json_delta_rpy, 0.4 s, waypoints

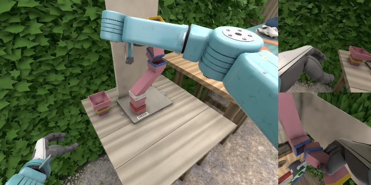R 716 -272 329, 6 -97 -24, 94 14 -33, 29, tips 13 18 124, 21 62 125, 6 62 124. L 564 123 68, 50 -59 -64, -77 -64 -1, 57, tips 15 -11 125, 21 -83 126, 4 -83 126. Base. Head -20 40. Camera 225 -30 523, 72 -27 -64, -35 -94 0

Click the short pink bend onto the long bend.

{"right": {"position": {"x": 1.9, "y": -0.7, "z": 2.0}, "rotation": {"roll": -1.4, "pitch": 10.4, "yaw": 1.6}, "grip": 0.12, "thumb": {"thumb_x": 9.3, "thumb_y": 59.6, "thumb_z": -30.7}, "index": {"index_x": -0.9, "index_y": -34.9, "index_z": -20.1}, "middle": {"middle_x": -0.7, "middle_y": -18.1, "middle_z": -10.1}}, "left": {"position": {"x": -0.4, "y": -0.5, "z": -0.2}, "rotation": {"roll": -0.1, "pitch": 0.1, "yaw": -0.1}, "thumb": {"thumb_x": 0.0, "thumb_y": 0.8, "thumb_z": 0.3}, "index": {"index_x": 0.0, "index_y": 0.2, "index_z": 0.0}, "middle": {"middle_x": -0.6, "middle_y": -0.9, "middle_z": -0.3}}, "base": {"forward": -0.1, "left": 0.2, "turn_left": 0.1}, "head": {"pan": -0.1, "tilt": -0.1}}
